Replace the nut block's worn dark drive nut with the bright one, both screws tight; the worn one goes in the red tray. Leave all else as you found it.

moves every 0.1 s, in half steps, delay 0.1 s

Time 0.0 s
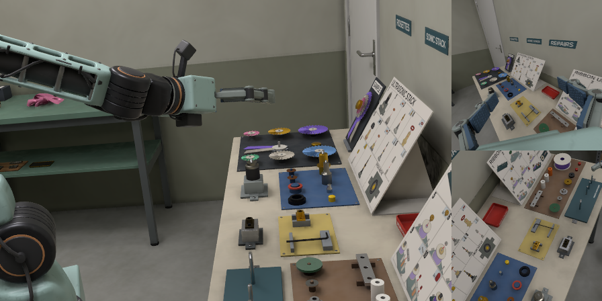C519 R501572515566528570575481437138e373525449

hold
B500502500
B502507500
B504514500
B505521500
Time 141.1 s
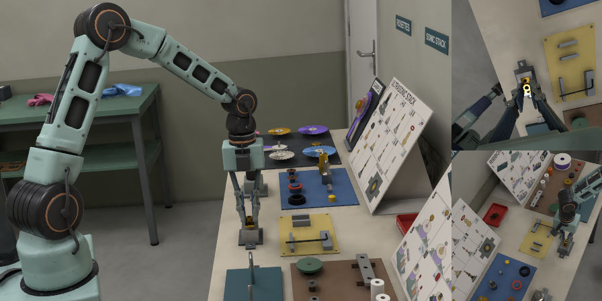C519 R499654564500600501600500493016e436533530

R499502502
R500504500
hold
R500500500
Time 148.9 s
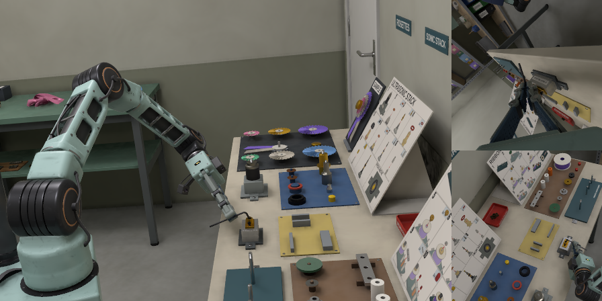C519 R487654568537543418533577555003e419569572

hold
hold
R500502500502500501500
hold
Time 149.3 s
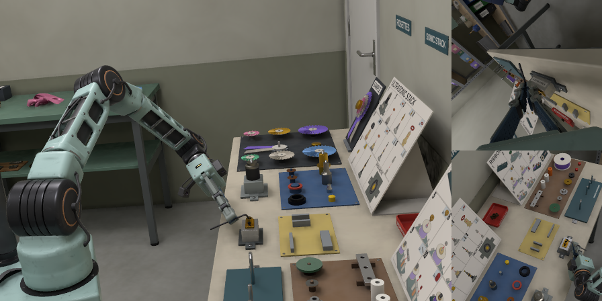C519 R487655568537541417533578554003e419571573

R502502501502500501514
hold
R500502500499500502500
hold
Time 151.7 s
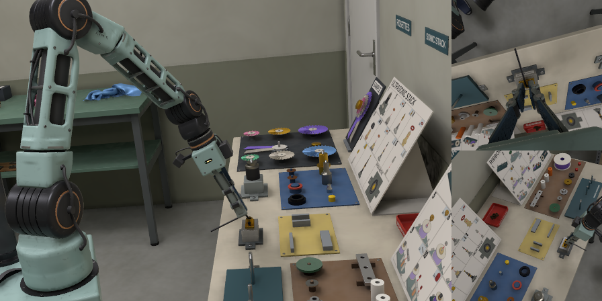C519 R494650565538592499503500600012e419525523

R504508501501500498500
hold
hold
R500500500500500500488
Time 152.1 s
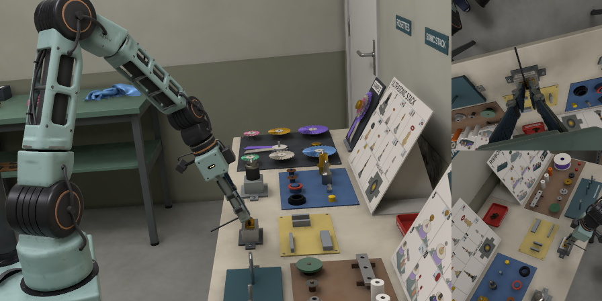C519 R495652564539592499503500600012e420526525

hold
hold
hold
hold
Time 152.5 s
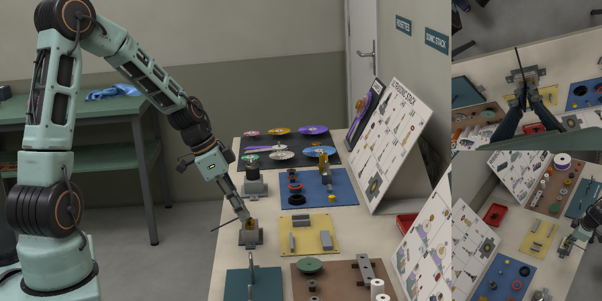C519 R495652564539592499503500600004e420526525

hold
hold
hold
R496480501
R494462500499498502500
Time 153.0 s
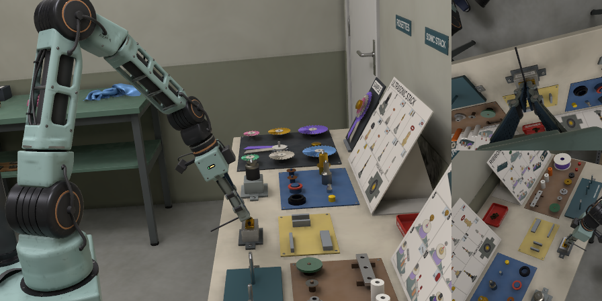C519 R495652564539592499503500600003e420526524

R496458499493482502500
R503470497486464506500
R506484495476436509500
R508492494469414513500
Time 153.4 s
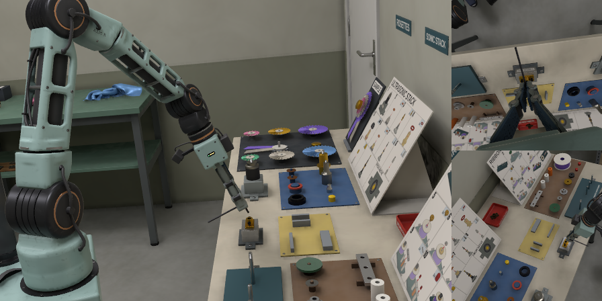C519 R495645564537593499489505599003e419524519

R508496494467402513500
R508498494469400513500
R508500494473398515500
R507502496474396515500
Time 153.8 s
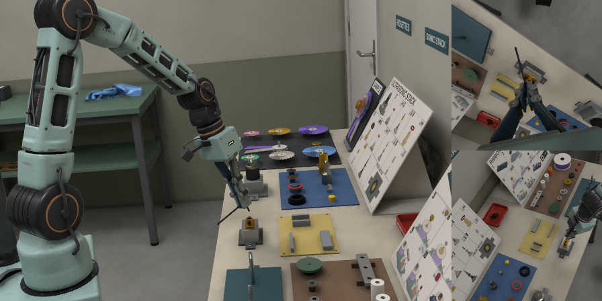C519 R496644563528596499427522565003e424524516

R506504495477394514500
R506502495479394514500
R508502494483394514500
R507504496485392514500
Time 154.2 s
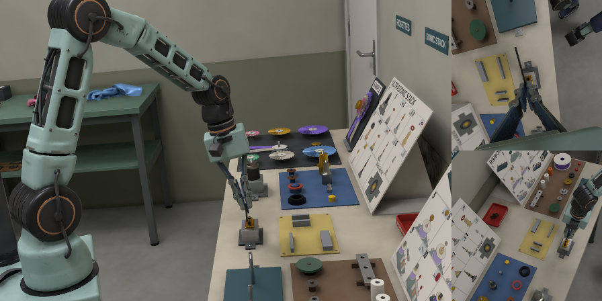C519 R498644561516599500403516480003e433526513

R507504496488392513500
R507506496492394512500
R506508494494396513500
R506510495497408511500
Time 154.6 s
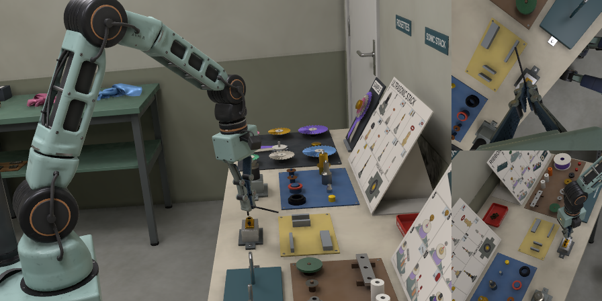C519 R499645560506600501447504415003e441529510

R504512499498436508500
R501514498499464504500
R500510500499484502500
hold
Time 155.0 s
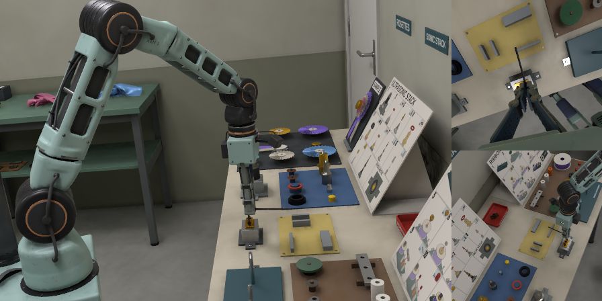C519 R500648560501600500484500401003e445530510

hold
hold
R500500500500498500500
R499504498
hold
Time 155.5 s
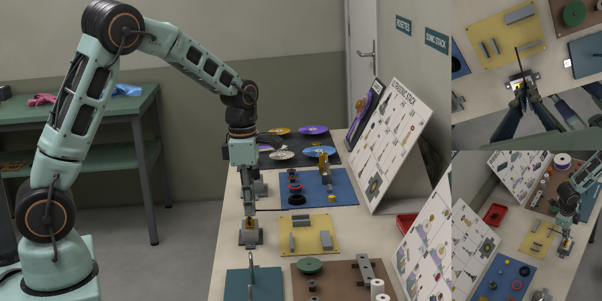C519 R500648560500600500487500401003e445531510

R500504500
hold
hold
hold
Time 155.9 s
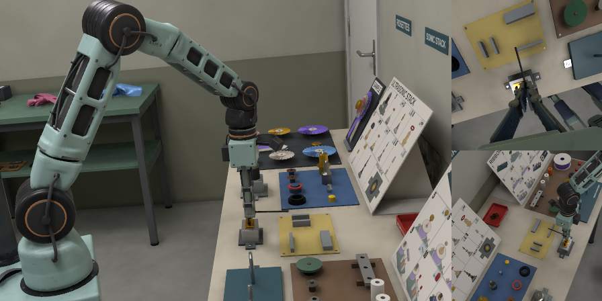C519 R500649560500600500487500401003e446531510

R500502500
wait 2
R499500502
R499498502
R501498502
R501498502
R499502502
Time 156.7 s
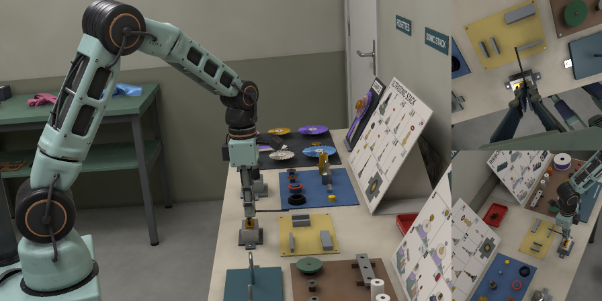C519 R500649560500600500487500401003e446531510

R500506500500504500500
R500504500500528500500e493498510
R499502498500556500500
R499500498501582498500
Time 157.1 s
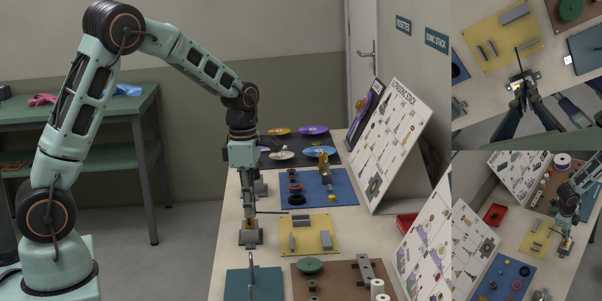C519 R500649560500600500473500404003e446531511

R497500497500600500500
R497500497500608500500
R497500497500610500500
R496500499500610500500
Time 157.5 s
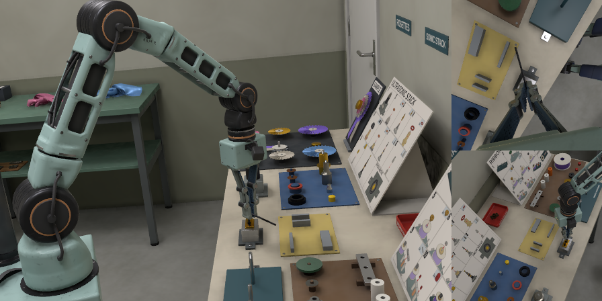C519 R500649559501600501415501447003e442530514

R496500499499612502500
R496500501499610502500
R496500501500612500500
R497500503500610500500
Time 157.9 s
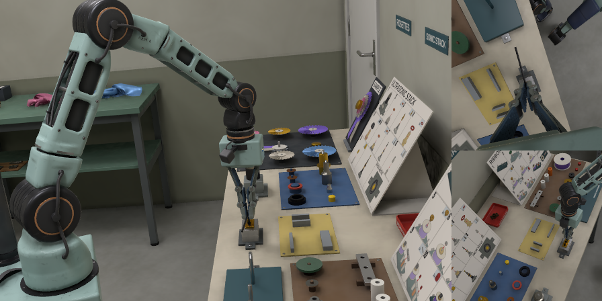C519 R499649559501600500404501527003e439530517

R497500503500612500500
R499500504500610500500
R499500504500610500500e484502524
R499500504500612500500
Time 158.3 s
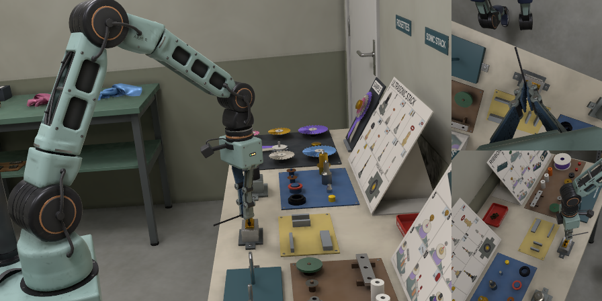C519 R498649560500600500465500594003e436530523

R501500504501612498500
R501500504501608498500
R503500503500610500500
R503500503500610500500
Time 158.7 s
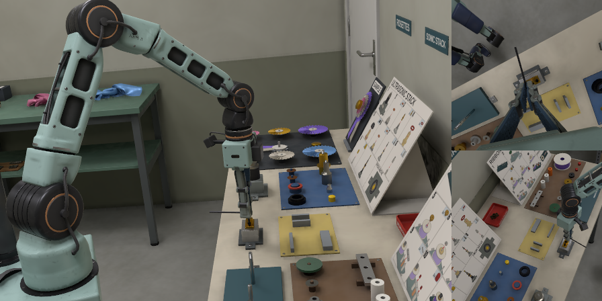C519 R498649561500600500537500593003e434531526

R503500503498610499500
R504500501499612498500
R504500501499612498500
R504500499500610500500
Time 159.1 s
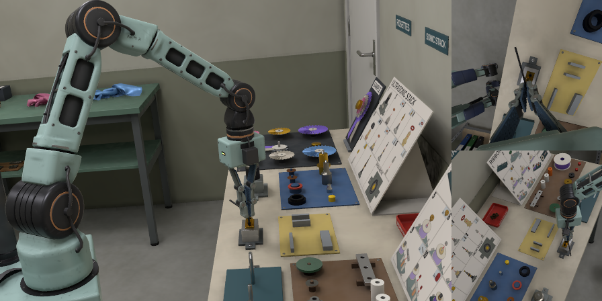C519 R498649562500600501594500535003e431532531

R504500499500608500500
R504500499498610499500e481512534
R503500497498608499500
R503500497498588499500
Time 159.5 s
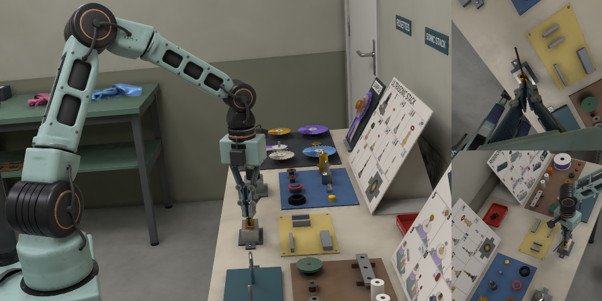C519 R500649562500600501589500455003e428534537

R501500498498562499500
R501500498498534499500
hold
hold
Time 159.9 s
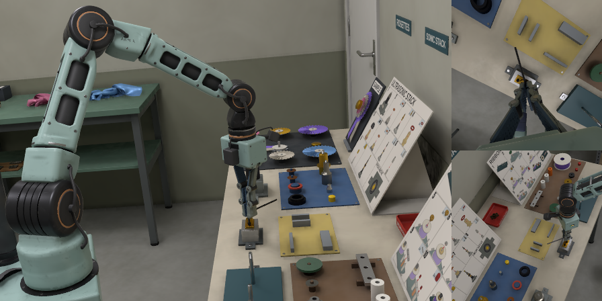C519 R500649561501600501565500424003e426536541

R500496500500494500500
R498492499500482500500
R498490501500454500500
R498492501500422500500
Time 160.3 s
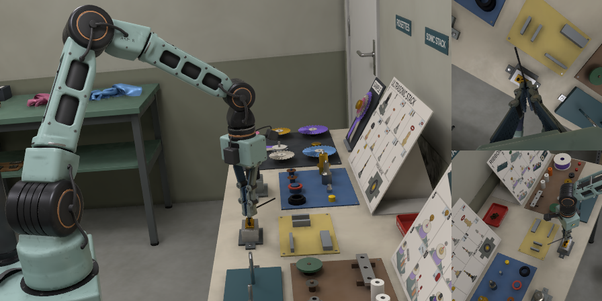C519 R500648561501600501573500431003e426535540

R498498501500402500500
R496500501500390500500
R496500501500386500500
R496500501500386500500
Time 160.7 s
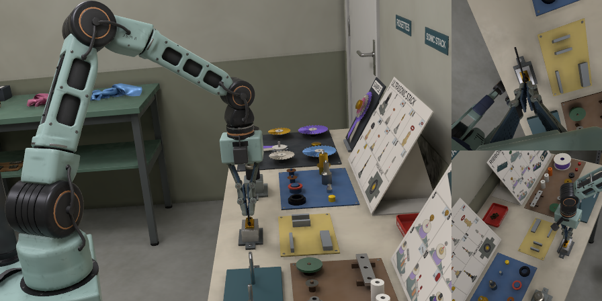C519 R499648562501600500599499511003e429532533

R496500499499388502500
R497500497499386502500
R497500495502386501500
R497500495502386501500
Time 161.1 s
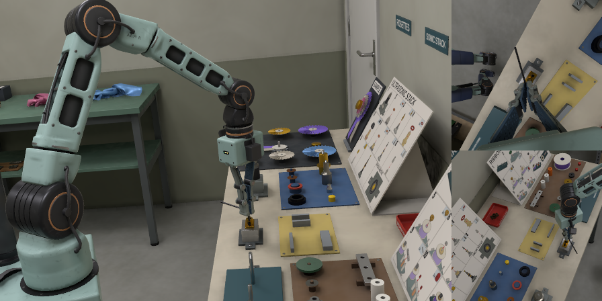C519 R498648561500600500566500575003e432531529

R497498495500384500500
R499500496500384500500e508498486
R501500496500386500500
R501500496500388500500
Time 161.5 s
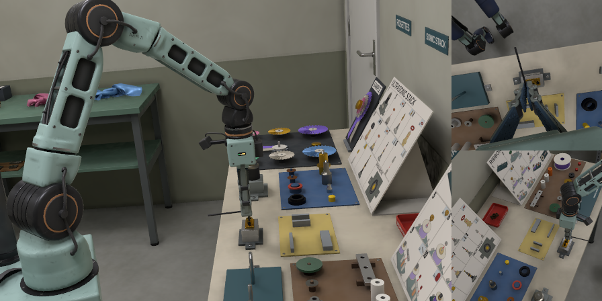C519 R498648560501600500485500599003e434530524

R503500497500386500500
R503500497500386500500
R504500499500384500500
R504500499500386500500
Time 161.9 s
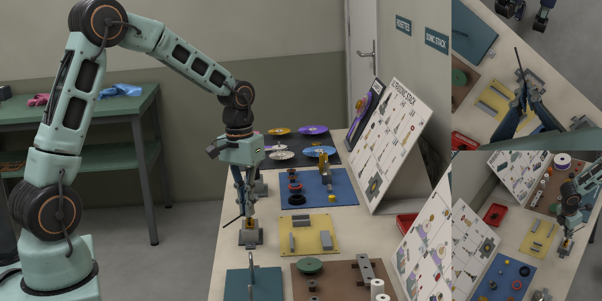C519 R498648559501600500416501554003e437529520

R504500499500386500500
R504500499500386500500
R504500501500386500500
R503500503500388500500
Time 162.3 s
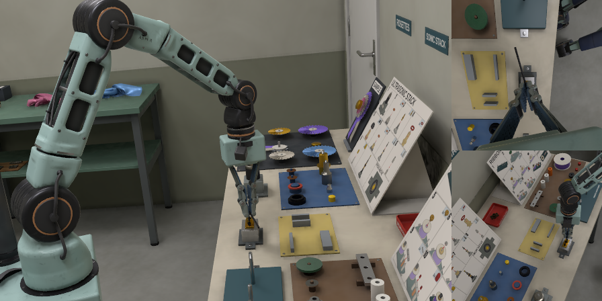C519 R499648559501600500405501470003e440529516

R503500503500386500500
R503500503500390500500
R501502502500408500500
R501502502500438500500
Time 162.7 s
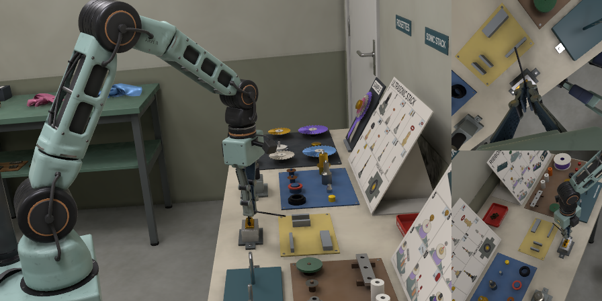C519 R500648560501600500458500409003e444530512

R499502502500468500500
R499500502502488501500
R500500500
R500500500500500500500
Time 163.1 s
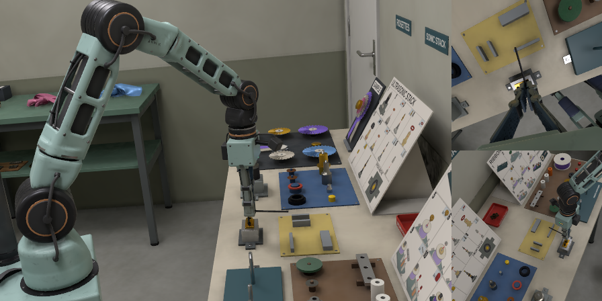C519 R500649560500600501478501402003e445531510

hold
R500502500
R502502499
R502504499e496500507
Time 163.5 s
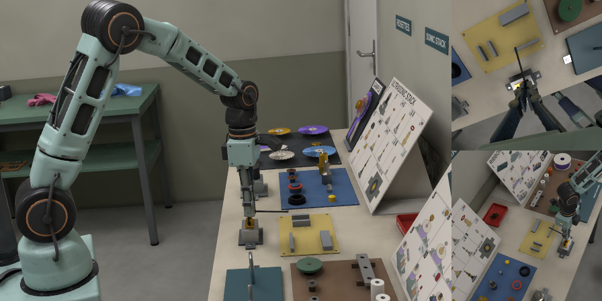C519 R500649560500600500478501402003e445531511

R500506500500504500500e495500509
R498506501500526500500e496500507
R499504498500554500500
R499502498500584500500
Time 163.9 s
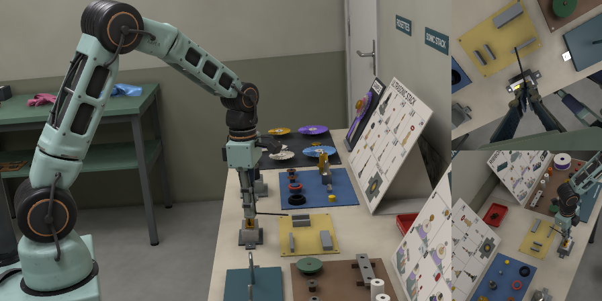C519 R500650560500600501465501406003e445531512

R497500497498604499500
R497500497498612499500
R496500499500616500500
R496500499500614500500
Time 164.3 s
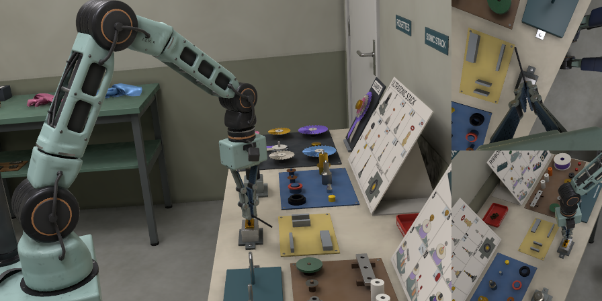C519 R499650559501600500409501458003e442530515

R496500499500616500500
R496500501500616500500
R498500501500614500500
R498500501500616500500
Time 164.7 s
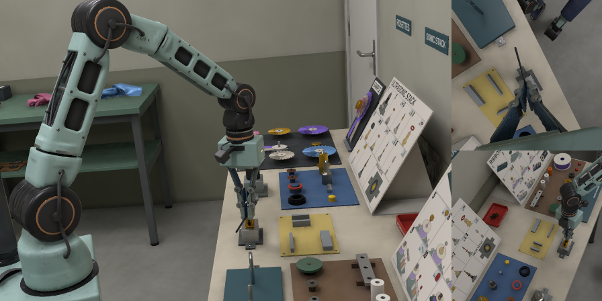C519 R498650559501600500409501542003e438530519

R497500503500616500500
R499500504500614500500
R499500504500614500500e483504528
R501500504500616500500
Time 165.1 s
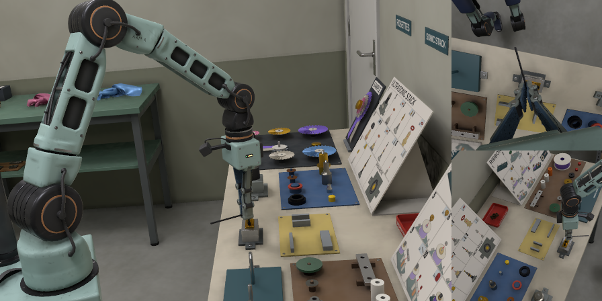C519 R498650560500600500484500599003e435530524

R501500504498614499500
R501500502498616499500
R503500503501616498500
R504500501501616498500
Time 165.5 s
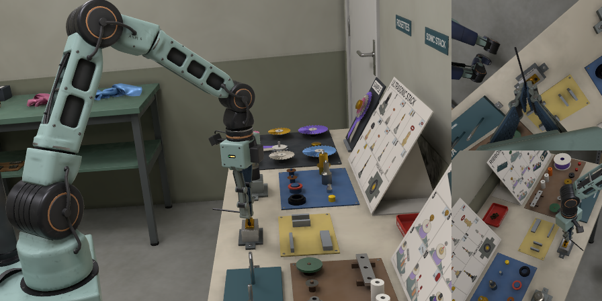C519 R498650561500600500555500583003e433531529

R504500501498616499500
R504500501498614499500
R504500499498616499500
R504500499500616500500
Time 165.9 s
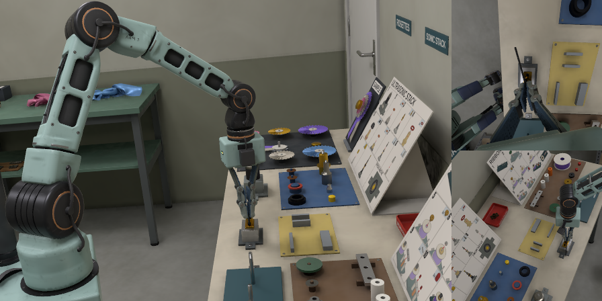C519 R499650562500600501600500501003e429533535

R504500499498616499500
R503500497498614499500e478516537
R503500497498612499500
R501500496498590499500
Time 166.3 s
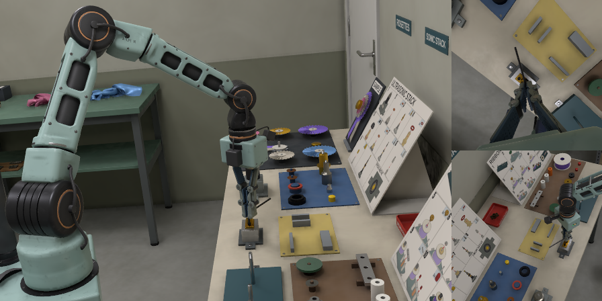C519 R500650561500600501573501432003e427536540

R501500498498564499500
R501500498500534500500
R500500500
hold
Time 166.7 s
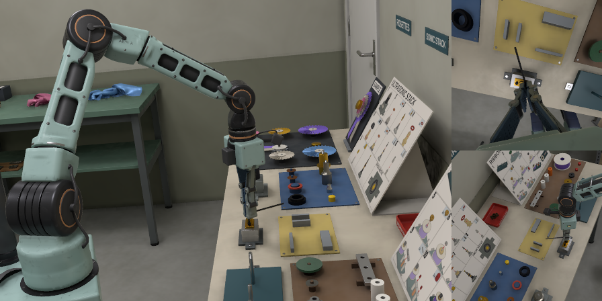C519 R500650561501600501540501408003e424538544

hold
R500494500500494500500
R500490500500482500500
R498490501500452500500
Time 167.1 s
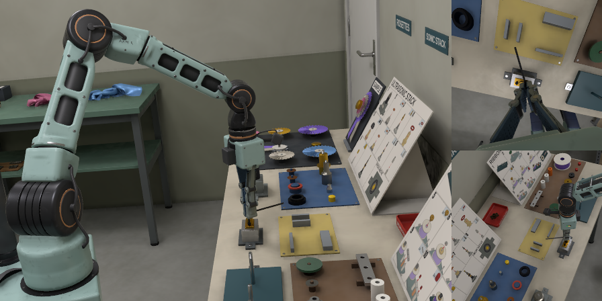C519 R500649561501600501544501410003e424538544

R497494503500422500500
R497498503500400500500
R498498501500390500500
R496500499500388500500
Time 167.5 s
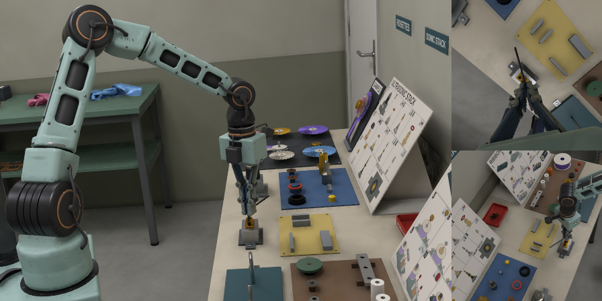C519 R500648562501600501588500452003e426535540

R496500501500388500500
R496500501500388500500
R494500498502384501500
R495500496502386501500
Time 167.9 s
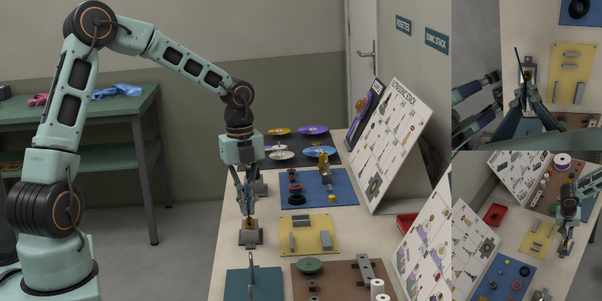C519 R498648562500600500590499544003e430532531

R497498497500386500500
R497500495500384500500
R499500496500386500500
R499500496500384500500
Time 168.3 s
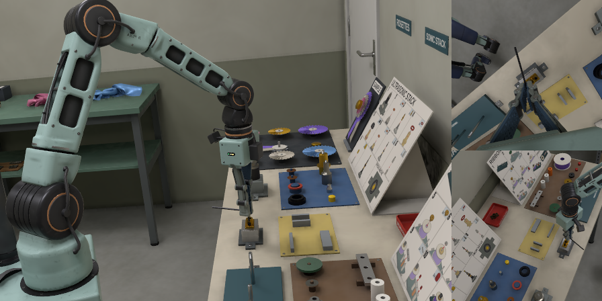C519 R498648561501600500535499594003e432530527

R501500496500386500500
R501500496500386500500e510498486
R503500497499386502500
R502500499500386500500
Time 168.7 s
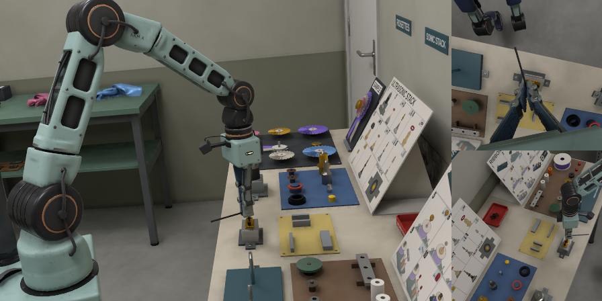C519 R498648560501600500452500588003e435529523

R505500497500384500500
R503500497500384500500
R504500499500384500500
R504500499500384500500
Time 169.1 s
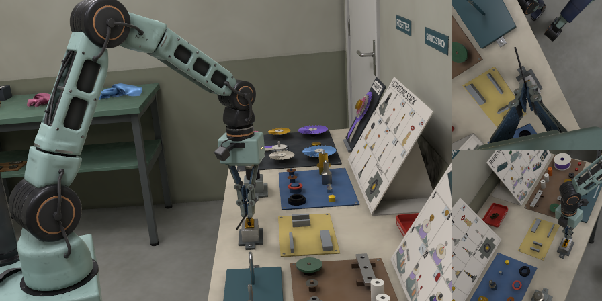C519 R499648559501600500400501509003e439529518

R504500501500388500500
R504500501500386500500
R503500503500388500500
R501502502500410500500
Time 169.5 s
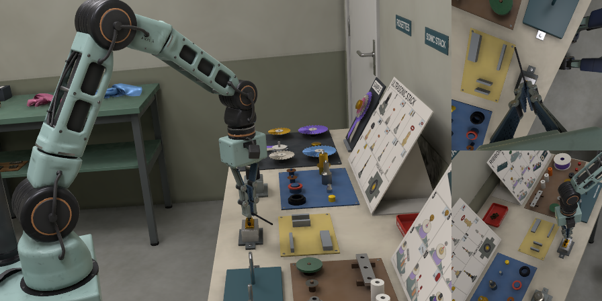C519 R500648560501600500428501431003e442530514

R501502502500438500500
R501502502500464500500
hold
R500500500
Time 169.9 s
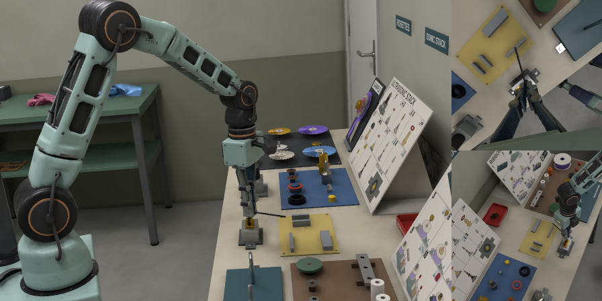C519 R500649560501600500451500413003e444530513

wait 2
R500502500
R500504500
R498506499
R498506499500504500500e496502507
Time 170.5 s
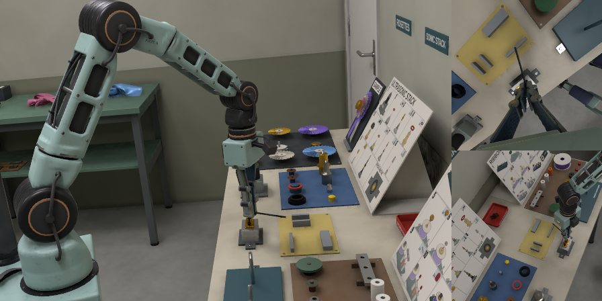C519 R500649560501600500451501413003e444530513

R500504500500526500500e493500510
R499502498500554500500
R499502498500582500500
R497502497500600500500
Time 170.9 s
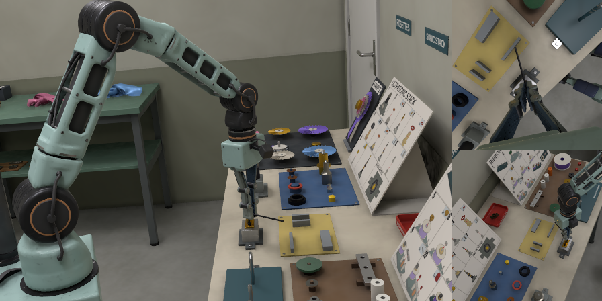C519 R500650560501600500434501425003e443530514

R496502499500606500500
R496500499500612500500
R496500501500610500500
R498500501500610500500
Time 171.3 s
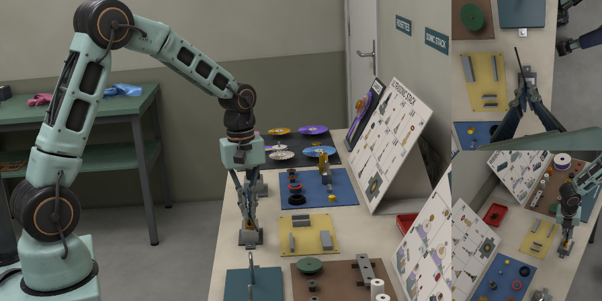C519 R499650559501600500400501493003e439530517

R498500501500610500500
R498500501500612500500
R497500503500608500500
R499500504500610500500e484504524
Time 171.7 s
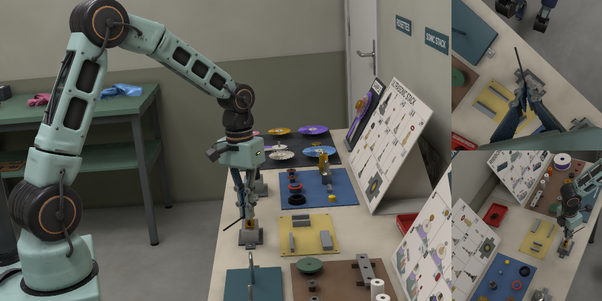C519 R498650560501600500427501569003e437530521

R499500504500612500500
R501500504500610500500
R501500502500610500500
R501500502500610500500
